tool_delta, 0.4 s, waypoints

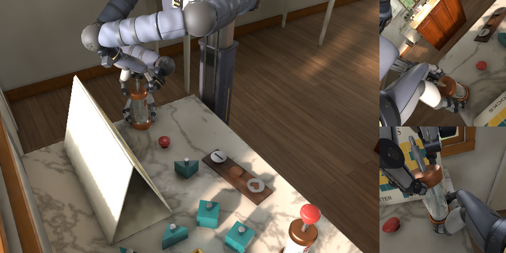R -169 769 933, 10 67 -74, -98 -5 -18, 59, tips 15 9 124, 24 83 125, 7 83 125, -10 43 56, -22 42 51. L -169 643 931, 0 100 0, -95 0 -30, 64, tips 15 -8 125, 24 -87 126, 7 -86 126, -10 -43 56, -22 -41 51. Base. Camera 787, 0 65 76, 100 0 0

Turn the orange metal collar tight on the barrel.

R500500500500500500485t501531495i499484498m500486497r500500500l500500500 L501499500500500400506t500504500i500497500m499497500r500503509l501503509 B500500500
